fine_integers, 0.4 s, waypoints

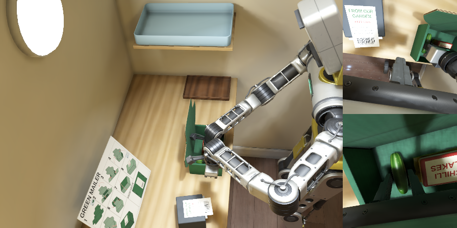R 496 72 29, 16 3 -99, -2 -100 -4, 35. L 464 233 196, 10 -18 -98, -2 -98 18, 0. Base. Camera 374 1007 1421, 18 -65 -74, -98 -15 -11
49584,7176,2909,-30973,293,-2509,3514,46350,23319,19585,29589,-132,1545,0,0,0,0

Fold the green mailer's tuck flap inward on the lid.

48517,5183,11039,-30793,290,-2881,2714,46535,21993,19922,29744,-134,1419,0,21,-6,0
